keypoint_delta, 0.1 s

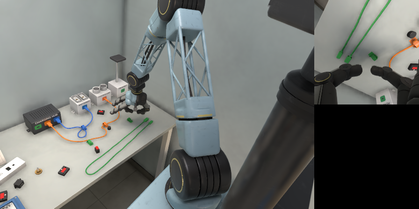R -31 794 1013, -1 97 24, -100 -1 1, 18, tips 0 -22 158, 30 125 157, 0 19 160, -30 124 157. Base. Camera 879, 7 58 81, 99 -12 0

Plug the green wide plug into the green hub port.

R510502513499505477509504488t500500501i500499500m500501500r500500500
